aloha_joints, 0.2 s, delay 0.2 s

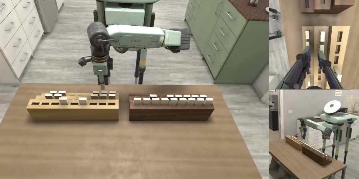R joints -52 114 63 118 56 100 15, 569 -96 148, 0 1 -100, 100 0 0, 18. Torso joints 571. Base. Camera 1135 -19 742, -67 8 -74, 4 100 7
[-0.906, 1.997, 1.105, 2.054, 0.971, 1.749, 0.264, 0.15, 0.571, 0.000, 0.000, 0.000]

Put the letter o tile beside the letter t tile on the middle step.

[-0.592, 1.992, 1.172, 1.981, 1.020, 1.735, 0.047, 0.15, 0.571, 0.000, 0.000, 0.000]
